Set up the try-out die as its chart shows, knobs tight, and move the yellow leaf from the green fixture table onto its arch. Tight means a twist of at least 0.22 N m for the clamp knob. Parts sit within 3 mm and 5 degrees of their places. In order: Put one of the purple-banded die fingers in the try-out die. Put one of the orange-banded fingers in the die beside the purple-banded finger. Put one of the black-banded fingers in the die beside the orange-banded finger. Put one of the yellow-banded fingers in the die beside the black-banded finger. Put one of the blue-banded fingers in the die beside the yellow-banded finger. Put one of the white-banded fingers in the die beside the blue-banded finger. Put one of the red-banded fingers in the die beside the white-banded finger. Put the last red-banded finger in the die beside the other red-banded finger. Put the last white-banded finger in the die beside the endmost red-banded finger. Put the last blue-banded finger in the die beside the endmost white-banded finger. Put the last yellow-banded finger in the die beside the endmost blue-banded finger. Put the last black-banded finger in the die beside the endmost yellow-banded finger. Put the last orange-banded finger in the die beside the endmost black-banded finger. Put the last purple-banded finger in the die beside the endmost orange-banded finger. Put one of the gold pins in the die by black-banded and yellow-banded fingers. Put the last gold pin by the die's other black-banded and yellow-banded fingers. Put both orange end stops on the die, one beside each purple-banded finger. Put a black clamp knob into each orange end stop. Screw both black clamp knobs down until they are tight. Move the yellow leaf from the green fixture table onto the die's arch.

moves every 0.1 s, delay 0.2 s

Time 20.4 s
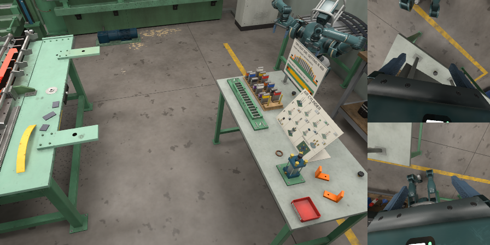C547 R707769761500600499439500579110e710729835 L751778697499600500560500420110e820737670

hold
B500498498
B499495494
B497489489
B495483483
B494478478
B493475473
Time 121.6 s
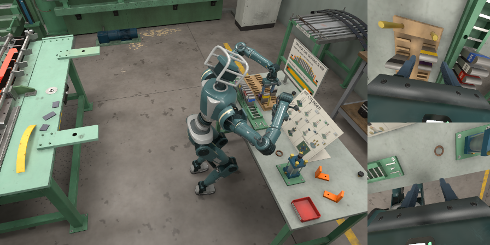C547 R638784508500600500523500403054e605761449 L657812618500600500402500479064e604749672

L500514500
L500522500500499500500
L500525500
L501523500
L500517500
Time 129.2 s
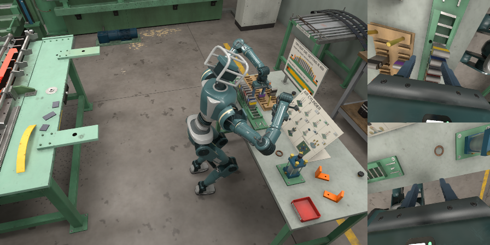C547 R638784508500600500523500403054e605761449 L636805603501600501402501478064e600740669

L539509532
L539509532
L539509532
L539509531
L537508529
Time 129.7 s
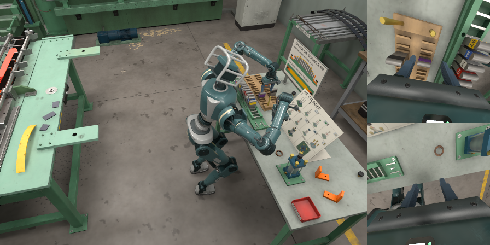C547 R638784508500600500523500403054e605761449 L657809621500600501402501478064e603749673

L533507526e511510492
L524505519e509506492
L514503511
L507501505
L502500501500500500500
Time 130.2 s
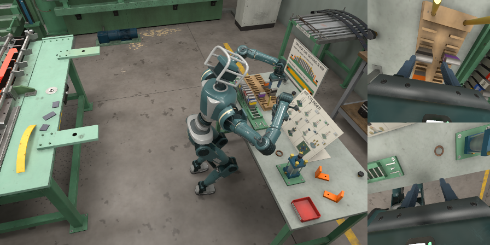C547 R639784508500600500523500403054e605761449 L675814635500600500402500478064e609755670

hold
hold
L500507500
L501514500
L501522500
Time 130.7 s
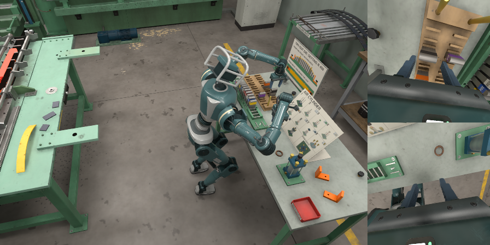C547 R638784508500600500523500403054e605761449 L677814636500600500402500478064e609756669

L501525500500501500500
L500522500
L500516500
L500509500
hold
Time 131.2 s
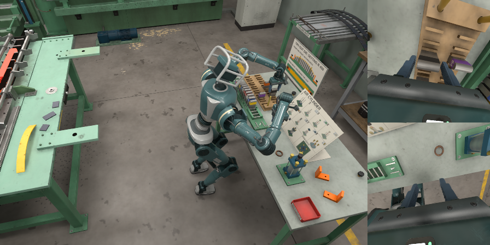C547 R639784508500600500523500403054e605761449 L677824636500600500402500479064e611761670

L500500500
L500500500499500500460
L501500500499500500460
L501500500500500500460
L500500499500500500460
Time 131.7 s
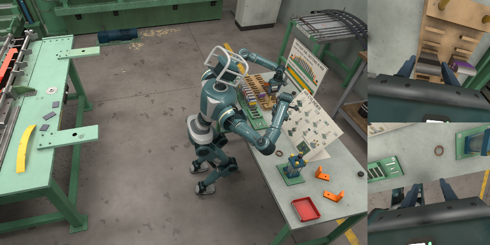C547 R638784508500600500523500403054e605761449 L677827636500600500402500479061e611762671

L500500499500500500490
L500500499500500500490
L500499499500500500490
L500493499
L499485499
L499472498
L496462496
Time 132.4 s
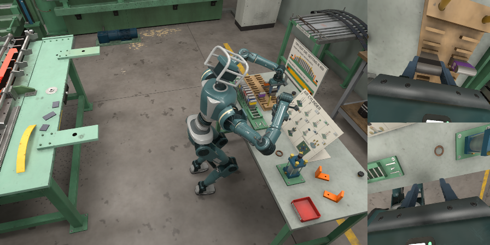C547 R639784508500600500523500403054e605761449 L678827636500600500402500479050e611762670

L489462489
L482469482e491479499
L474476474e490480500
L468479469e489482501
L465481466e490483499
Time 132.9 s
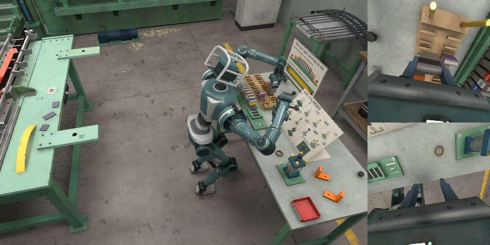C547 R639784508500600500523500403054e605761449 L673811632500600500402500479050e608754670

L465482465e491483497
L465482464e493483494
L465482464e493482492
L464482464500500499500e494482489
L464482464e494483487
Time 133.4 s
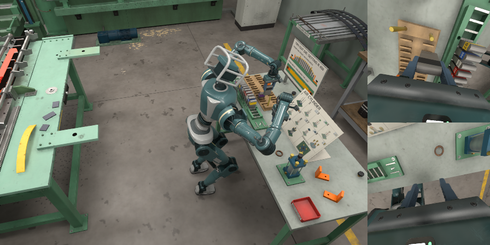C547 R639784508500600500523500403054e605760449 L654802614500600500402501479050e603744669

L466483465e496484485
L468486467e497485484
L473494473e498488486
L479503479e500493489
L486516485e504499492
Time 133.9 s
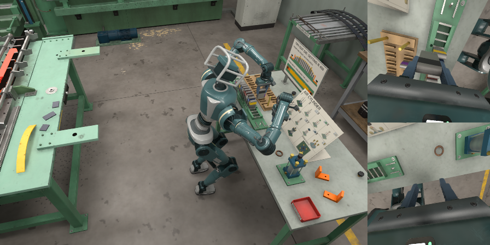C547 R639784508500600500523500403054e605761449 L635794595501600500402501479050e600735662

L492526491e507505495
L496535496e510509497
L498538499e511511498
L499530500e509509498
L500518501e506506499
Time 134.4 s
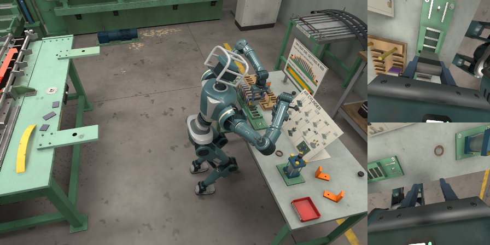C547 R639784508500600500523500403054e605761449 L628805588501600500402501479050e603736657

L500506500e502502500
hold
hold
hold
L500498500
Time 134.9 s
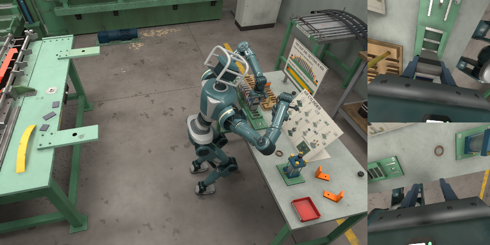C547 R639784508500600500523500403054e605761449 L628815588501600500402501479050e606739657

hold
L499502502
L499505504499499501500
L499507503
L500508501500500500500
L500510500
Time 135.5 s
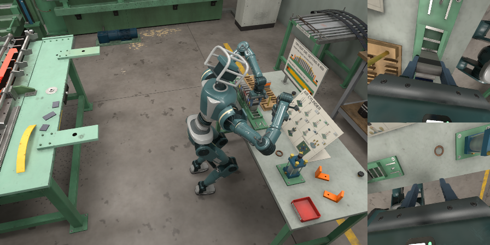C547 R639784508500600500523500403054e605761449 L628817589500600499402500478050e606740658

L499511500
L499510500
L500508500
L500504500
hold
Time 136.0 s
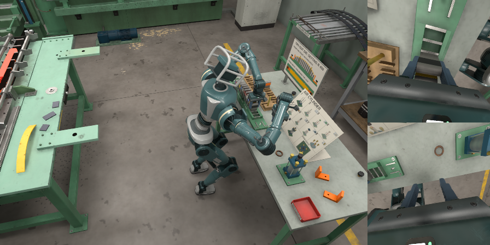C547 R639784508500600500523500403054e605761449 L628824589501600500402501478050e608742657

hold
L500498500500500500500
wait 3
L500500500500500500511
hold
hold
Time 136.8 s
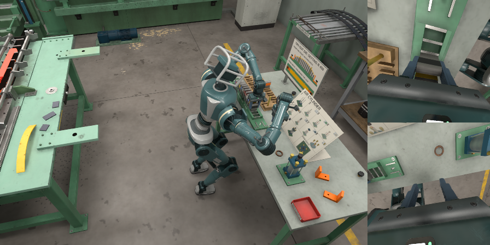C547 R639784508500600500523500403054e605761449 L628824589500600500402500478050e609743657

hold
L500498500
L500492500
L500482500
L499469500
L501463502500500500503
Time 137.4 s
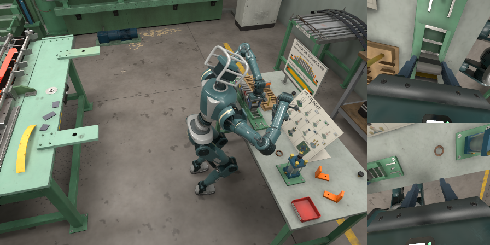C547 R639784508500600500523500403054e605761449 L628823589500600500402500478061e608742657

L505469508
L509478516
L516486527
L521493537e489506524
L525499544e489509526
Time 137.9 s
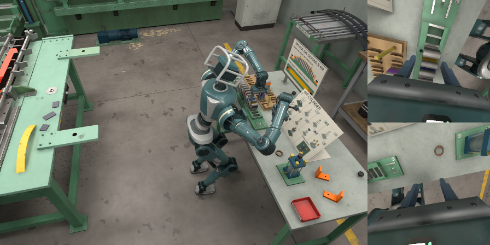C547 R638784508500600500523500403054e605761449 L630807592500600500402500478064e603738662

L527503547e490513525
L527505547e491515523
L527506548e492514520
L527506548
L527506548
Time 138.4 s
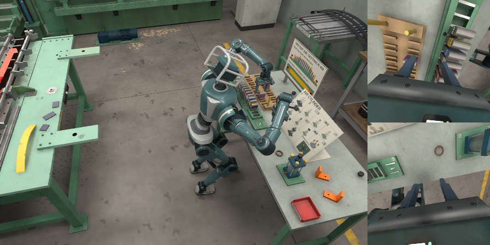C547 R639784508500600500523500403054e605761449 L644806616500600499402500478064e597744675

L527506547
L527506547
L527506547
L527508547
L525511544
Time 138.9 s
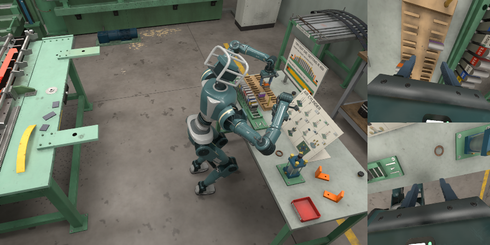C547 R638784508500600500523500403054e605761449 L659809641500600499402500478064e595752683

L521513537501500500500e507509498
L513514523e505506498
L507511510
L503506503
hold
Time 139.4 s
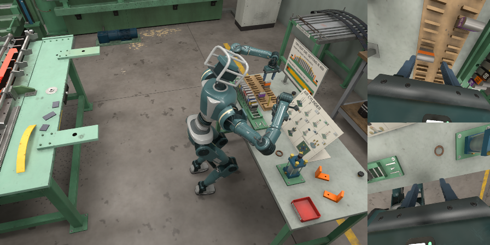C547 R639784508500600500523500403054e605761449 L670815662500600500402500478064e598758683

hold
hold
hold
L500506500
L501513500
L501521501
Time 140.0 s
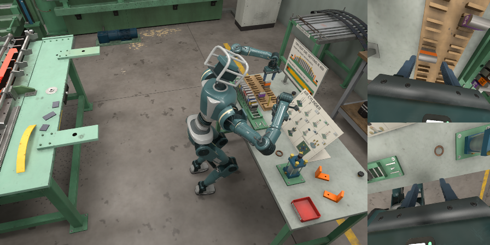C547 R638784508500600500523500403054e605761449 L671817663500600500402500478064e599759683

L501525501500500499500
L501522500
L501516500
L501509500
hold
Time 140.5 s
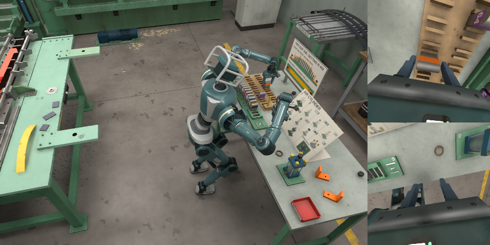C547 R638784508500600500523500403054e605761449 L672828663501600500402501478064e599763684

hold
L500499500500500500460
L500499500500500500460
L500500500500500500460
L500500500500500500460
L500500500500500500490
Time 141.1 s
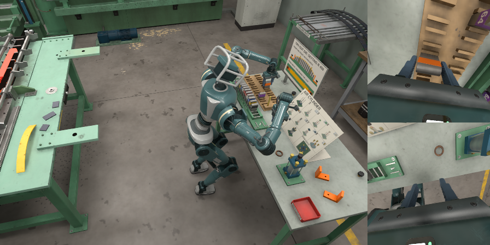C547 R638784508500600500523500403054e605761449 L672829663501600500402501478055e600764684

L500500500500500500490
L500499500500500500490
L500492500
L500483499
L499470496
L496461491
L491464482e495480496
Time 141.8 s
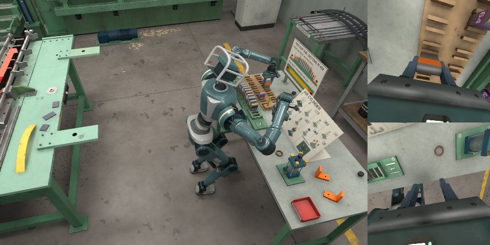C547 R639784509500600500523500403054e605761449 L672827663501600500402501478050e599763684

L486472471
L481480461
L477483454
L475485451
L475485450
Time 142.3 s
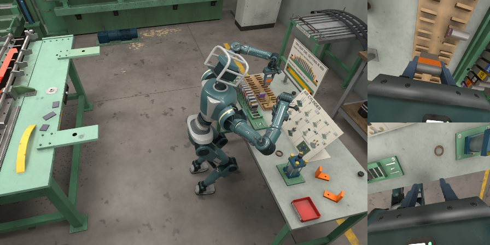C547 R639784508500600500523500403054e605761449 L666811651501600500402501478050e597755683

L476485450e502482486
L476485450e504482483
L476485451e505483482
L476485451e505483480
L476485451e506483477
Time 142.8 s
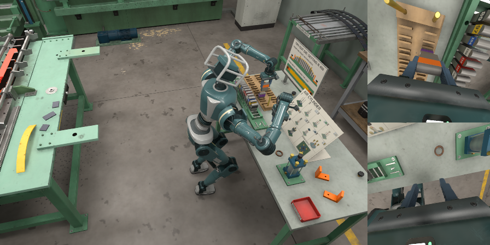C547 R639784508500600500523500403054e605761449 L652804624501600500402501479050e598746677

L475485450e506483474
L475485451e506483471
L477487453e505485470
L480492458e505488472
L483500465e506492476
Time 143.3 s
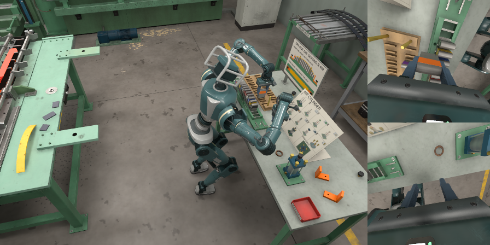C547 R639784508500600500523500403054e605761449 L638797598501600501402501479050e601737663

L488513475e507498483
L492525484e509504488
L496537493e511510493
L498542498e512512496
L500535500e510511497
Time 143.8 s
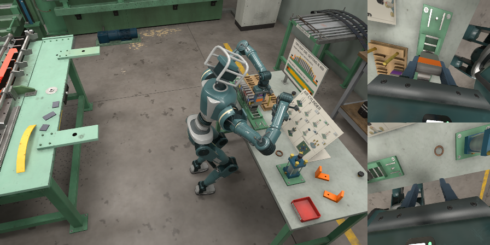C547 R639784508500600500523500403054e605761449 L630802581501600500402501479050e605735651

L500521500
L500509500
hold
hold
hold
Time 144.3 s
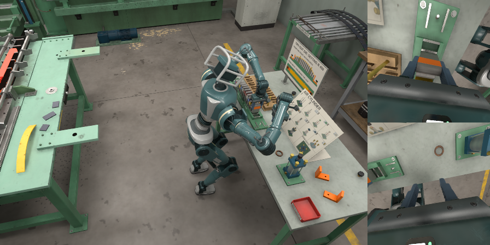C547 R639784508500600500523500403054e605761449 L630818580500600500402500479050e610739649

L499501502
L499504504500500499500
L499507503
L499508501
L500510500
L500511500
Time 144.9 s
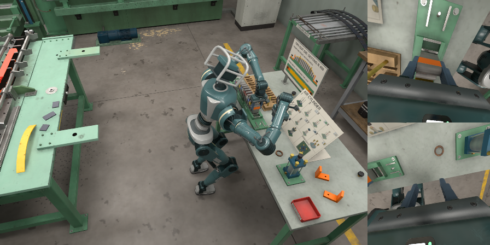C547 R639784508500600500523500403054e605761449 L630820581501600500402501478050e610740650

L499510500
L499509500
hold
hold
L500498500
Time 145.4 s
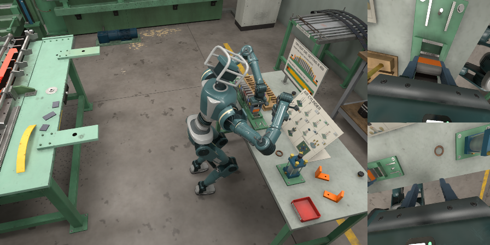C547 R639784508500600500523500403054e605761449 L630827581501600500402501478050e612743649

hold
hold
hold
L500500500500500500511
hold
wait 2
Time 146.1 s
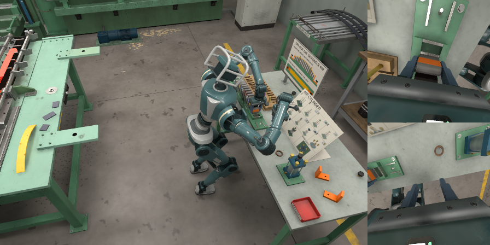C547 R638784508500600500523500403054e605761449 L630826581501600500402501479060e612743649

hold
L500496500
L499489500
L500477500
L500466501500500500503
L501466501
L502473504
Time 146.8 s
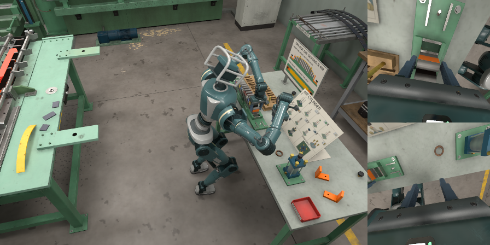C547 R639784508500600500523500403054e605761449 L630821581501600500402501479061e610741650

L507481514
L512487526
L517493536
L521497543e488507530
L522499547e487508530
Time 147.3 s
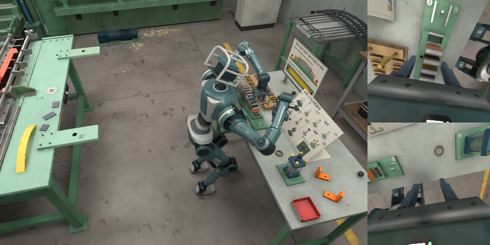C547 R638784508500600500523500403054e605761449 L632808588501600500402501479064e605738657

L522500547e488510528
L522502547500500501500e490512525
L522504546
L520508542
L517513535
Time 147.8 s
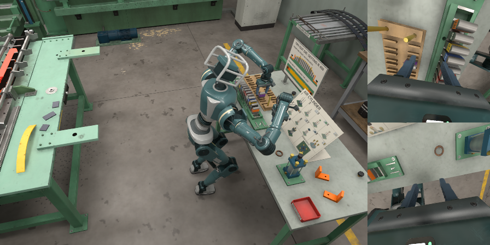C547 R638784508500600500523500403054e605761449 L644807612501600499402501479064e599743673

L513518527
L509521520
L505521512
L502517506
L501510501
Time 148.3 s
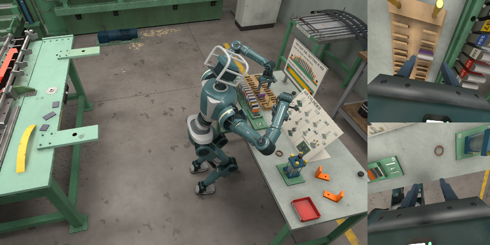C547 R639784508500600500523500403054e605761449 L653815630500600499402500479064e597751680

hold
hold
hold
L500505500
L500511500
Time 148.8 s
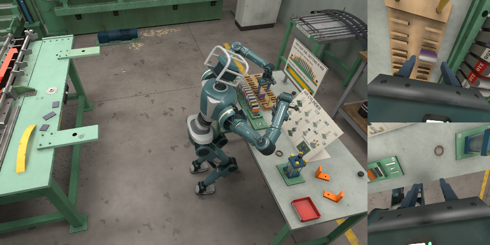C547 R638784508500600500523500403054e605761449 L654820631500600500402500479064e598753681

L501517501
L501521501501500500500e505505498
L501519501e505504497
L501513500
L500507500
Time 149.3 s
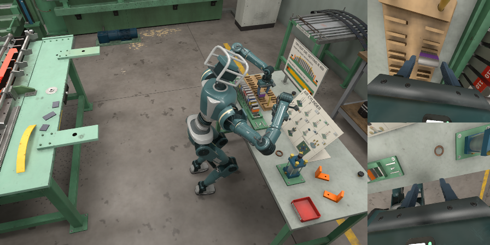C547 R638784508500600500523500403054e605761449 L654827632500600500402500479064e599756681

hold
hold
L500499500500500500460
L500499500500500500460
L500500500500500500460
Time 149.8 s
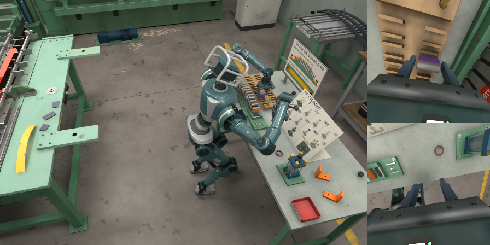C547 R638784508500600500523500403054e605761449 L654830631500600501402501479064e600757681

L500500500500500500460
L500499500500500500490
L500493500500500500490
L500485500500500500490
L500475498
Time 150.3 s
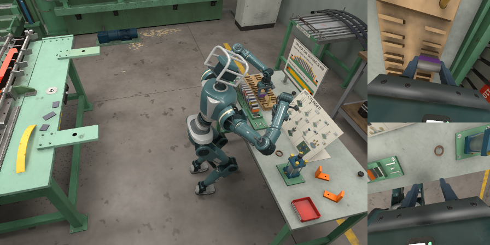C547 R639784508500600500523500403054e605761449 L654830631500600501402500479050e600757681

L498468494
L495466484
L491467474
L487470466e503480483
L485473460e504479480
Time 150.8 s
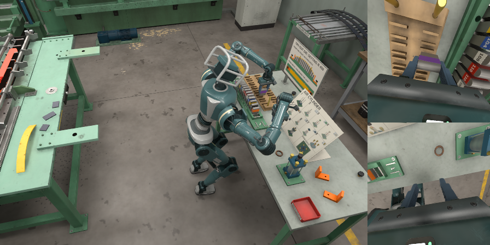C547 R639784509500600500523500403054e605761449 L652816627500600501402500479050e599752679

L484475456e506481477
L483477456e506483475
L483478456499499500500e505483474
L483478455e505483472
L484480457e505484471
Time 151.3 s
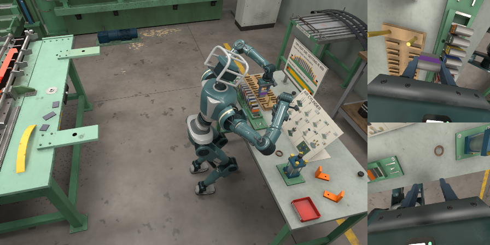C547 R639784508500600500523500403054e605761449 L644803605500600501402500479050e601742668

L485483460
L486489464
L488497469
L490506475
L492513479500500499500
